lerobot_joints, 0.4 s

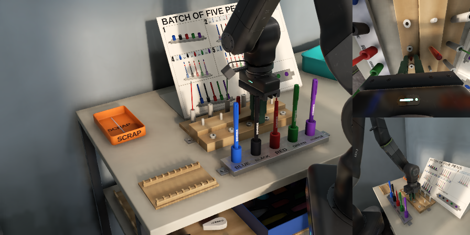R joints 45 38 108 0 34 -84, 284 -319 40, 0 1 -100, 62 -78 0, 15. Torso joints 441. Camera 257 629 550, 22 -85 -47, -97 -21 -7
{"j1.pos": 45.4, "j2.pos": 38.0, "j3.pos": 108.2, "j4.pos": 0.4, "j5.pos": 34.0, "j6.pos": -84.3, "grip.pos": 14, "t1.pos": 441.0}

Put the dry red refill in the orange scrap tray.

{"j1.pos": 45.3, "j2.pos": 32.1, "j3.pos": 107.5, "j4.pos": 0.3, "j5.pos": 40.7, "j6.pos": -77.6, "grip.pos": 14, "t1.pos": 441.1}
